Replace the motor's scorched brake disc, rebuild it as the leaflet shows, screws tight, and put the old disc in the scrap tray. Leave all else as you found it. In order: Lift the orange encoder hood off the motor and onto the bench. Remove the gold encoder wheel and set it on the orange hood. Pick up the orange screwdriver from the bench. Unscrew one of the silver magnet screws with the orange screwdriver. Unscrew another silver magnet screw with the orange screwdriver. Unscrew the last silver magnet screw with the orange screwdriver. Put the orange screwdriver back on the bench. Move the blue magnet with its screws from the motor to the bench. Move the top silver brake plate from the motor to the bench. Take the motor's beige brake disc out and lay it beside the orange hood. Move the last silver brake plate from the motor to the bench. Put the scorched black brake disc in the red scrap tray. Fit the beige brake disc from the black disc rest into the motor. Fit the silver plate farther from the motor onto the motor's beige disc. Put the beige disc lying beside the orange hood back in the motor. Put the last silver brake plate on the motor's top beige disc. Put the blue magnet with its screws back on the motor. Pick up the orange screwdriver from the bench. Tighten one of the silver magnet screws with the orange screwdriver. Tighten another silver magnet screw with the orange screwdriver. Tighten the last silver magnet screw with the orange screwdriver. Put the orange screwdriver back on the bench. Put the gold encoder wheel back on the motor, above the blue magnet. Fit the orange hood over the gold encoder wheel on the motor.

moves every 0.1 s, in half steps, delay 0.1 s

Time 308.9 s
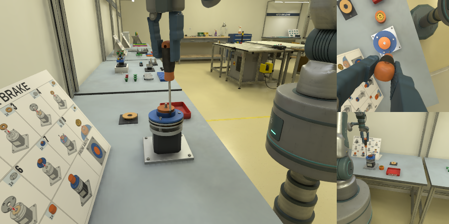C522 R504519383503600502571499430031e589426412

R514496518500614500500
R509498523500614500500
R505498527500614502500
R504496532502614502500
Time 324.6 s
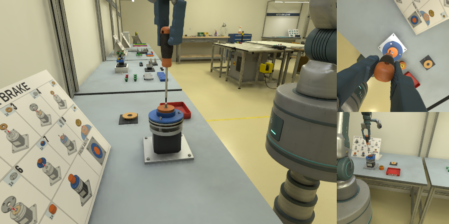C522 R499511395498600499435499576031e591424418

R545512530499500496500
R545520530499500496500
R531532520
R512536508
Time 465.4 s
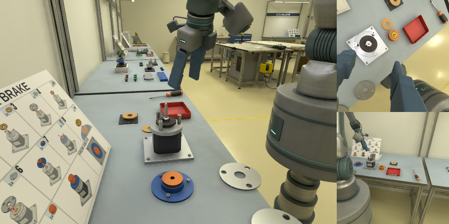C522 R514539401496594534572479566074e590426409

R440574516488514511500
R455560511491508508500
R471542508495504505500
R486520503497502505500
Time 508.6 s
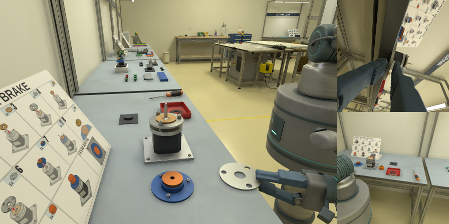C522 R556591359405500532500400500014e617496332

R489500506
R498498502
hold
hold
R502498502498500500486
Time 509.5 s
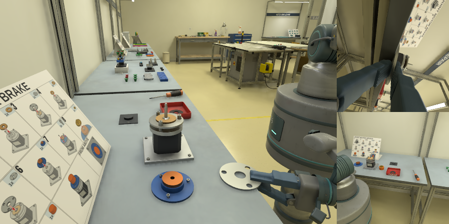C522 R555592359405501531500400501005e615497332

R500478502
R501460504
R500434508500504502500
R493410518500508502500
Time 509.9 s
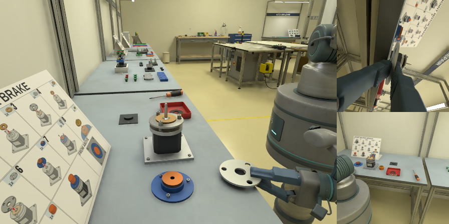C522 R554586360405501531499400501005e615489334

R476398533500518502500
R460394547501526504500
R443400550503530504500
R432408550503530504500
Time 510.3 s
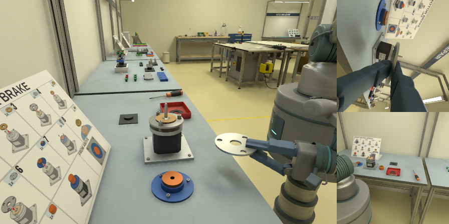C522 R548565367411501545499400500005e606467345

R420420550501530504500
R412432548500530502500
R403446548500528502500
R399458548500526502500
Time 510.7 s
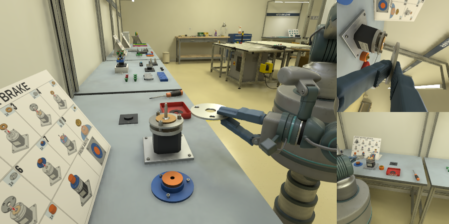C522 R529549378424501565499400500005e591457360

R396470551500524502500
R400482550500520502500
R426512539500514502500
R458540523498508498500
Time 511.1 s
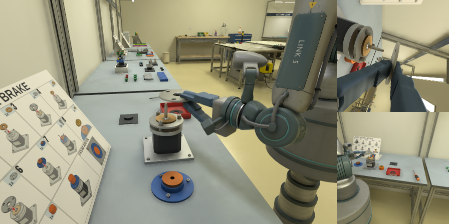C522 R506544389437501578499400501005e577460369

R483550507490502492500
R496544503481500487500
R501532504481498487500
R501520504486500489500
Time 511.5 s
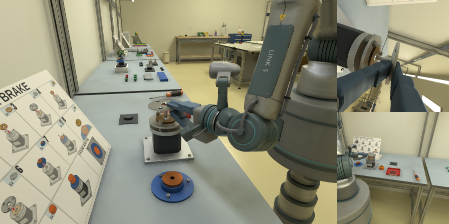C522 R502555391439513578493401510005e575462370

R502508502493500493500
R502500500
hold
R502496502
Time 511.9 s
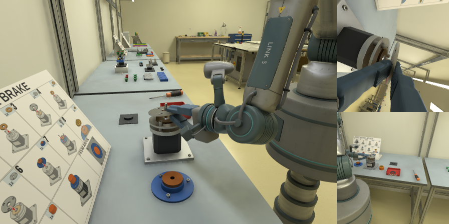C522 R502557391440519577488402515005e575461371

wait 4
R504496501
hold
hold
hold
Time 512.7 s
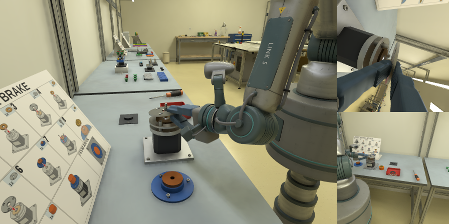C522 R502557391440519577488402515005e575460371

hold
R500500502502504502500
R498502500
R498504500
R502502502500500500500
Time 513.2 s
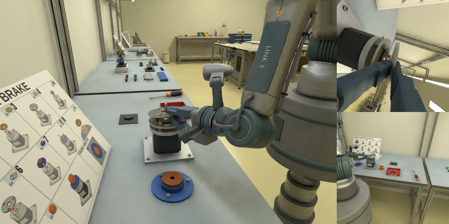C522 R502558391441518579489402515005e574462370

R505500503
R504500501
hold
R504498499
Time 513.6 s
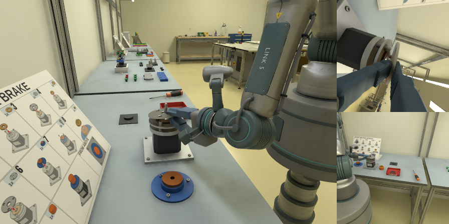C522 R502559391441519579488402515005e574463370

hold
R504496499
R504498499
hold
R504498499
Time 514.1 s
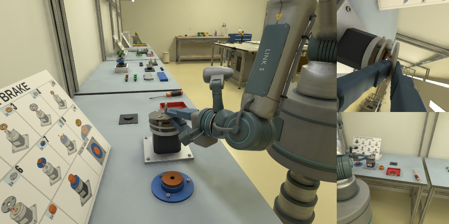C522 R502560391441519579488402514005e574463370

R504498499
hold
hold
hold
R506492497500500500510
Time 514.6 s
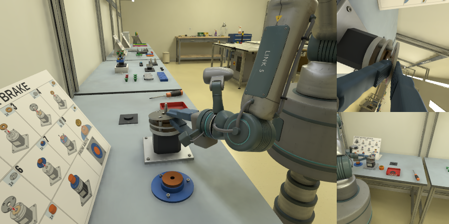C522 R502560391441518579488402514005e574464370

R507486495500500500505
R511486492
R511498492
R507500493
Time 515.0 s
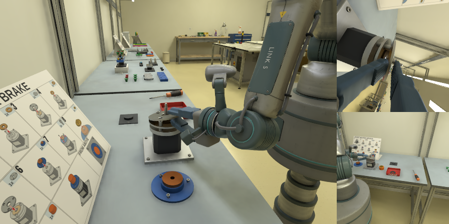C522 R503558389441518579488402514012e575463369

R507500496
R508500498
R506500499
R504500497
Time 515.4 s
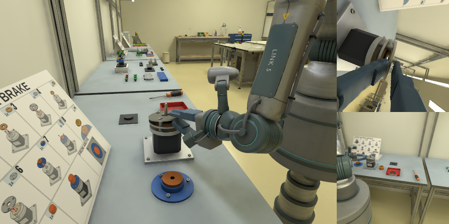C522 R504559388441518579488402514011e575463368

R504502497
R504502499
R506502499
R507502496
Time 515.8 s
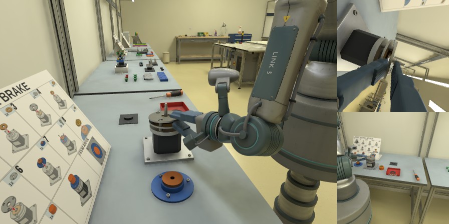C522 R505560387441518579488402514011e575464368

R509502494
R515500485
R520496480
R514496487
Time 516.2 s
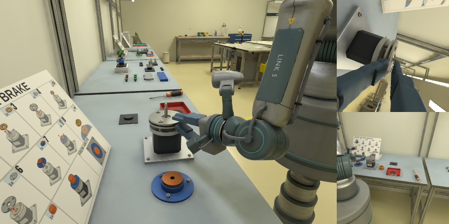C522 R507561384441518579488402514011e577465365

hold
R502498502
hold
hold
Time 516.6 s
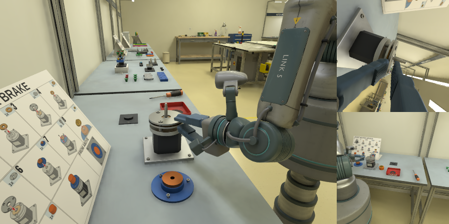C522 R508561383441518579488402514011e577465365

hold
R502496502498500500540
R502498502498500500540
R502498502500500500540
R500498502500500500540
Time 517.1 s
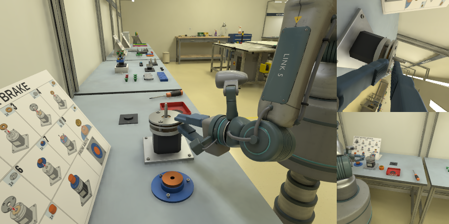C522 R508561383441519579488402515019e577465365

R502496502500500500540
R502496502500500500525
hold
hold
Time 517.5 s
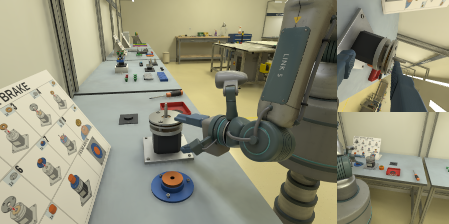C522 R508561383441519579488402515076e577465365

R504488499
R507472496
R510456488491502508500
R510448478479506518500
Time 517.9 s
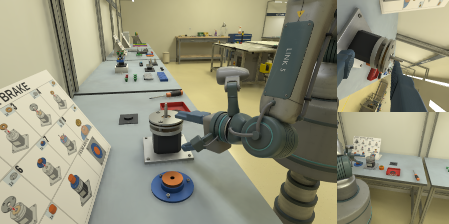C522 R509556382441520578490402517076e580461366

R507466472461512532500
R500500469446520547500
R495528466439526555500
R495542462437528555500
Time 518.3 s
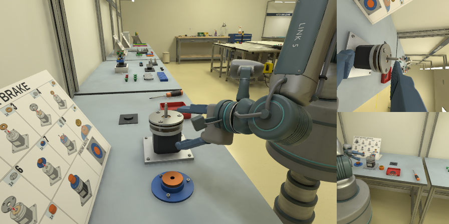C522 R509555375444530577525417550076e582458366

R497550462435530555500
R497558462435532554500
R497562464441532550500
R497558466449530543500
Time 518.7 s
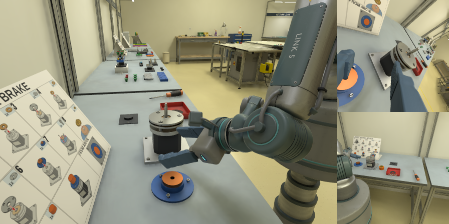C522 R507568366447543573565465567076e580465362

R499548474459524532500
R500536482470518522500
R500520490480510514500
R502506498
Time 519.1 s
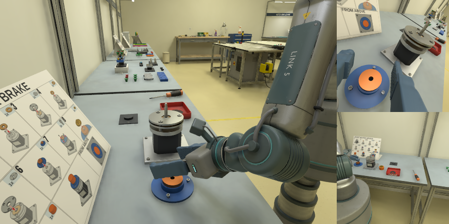C522 R507576361449549570579494561076e579470360

R502498502498500500500
hold
hold
hold
R502512502
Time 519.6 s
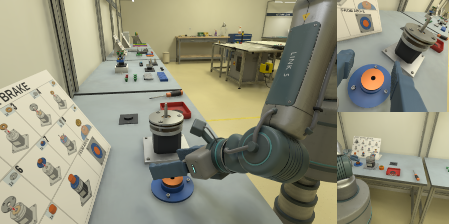C522 R507577361449550570579495561076e579469361

R500528500
R498538498
R498540498500498500500
R498532500
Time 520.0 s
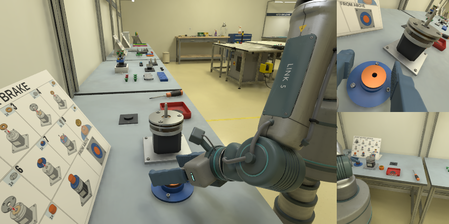C522 R506583360449550570579495561076e577476358

R498522498
R500510500
hold
R502496502
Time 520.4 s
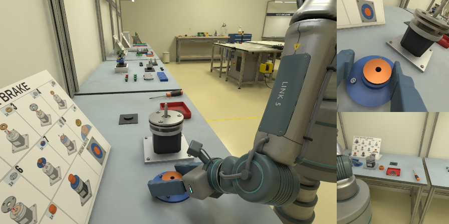C522 R505588360448550570578495562076e576479358

hold
R502496502500500500469
hold
hold
R502498502
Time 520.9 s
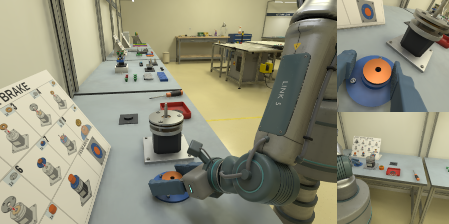C522 R505588360448550570578494562055e576479358

hold
hold
R502496502
R502484502
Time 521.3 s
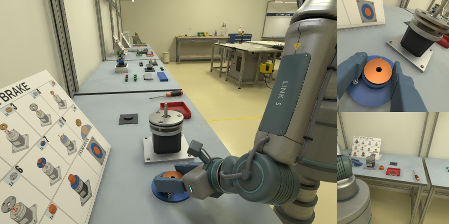C522 R505588360448550570578495562054e576479358

R500468500
R500444500
R501422506
R498402519498502502500
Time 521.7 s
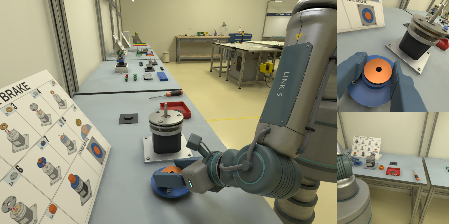C522 R505580360448550570578494562054e578471360

R492394532498504502500
R490392545498506502500
R490394553500506502500
R492398561500506502500
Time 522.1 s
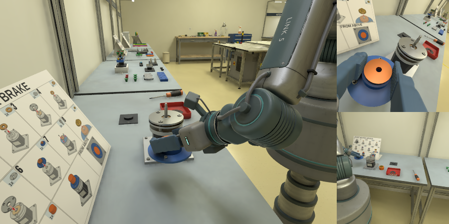C522 R503558368450550570580495560054e581454371

R491406569500506502500
R494420583500508500500
R498440594500510500500
R503474597500510502500
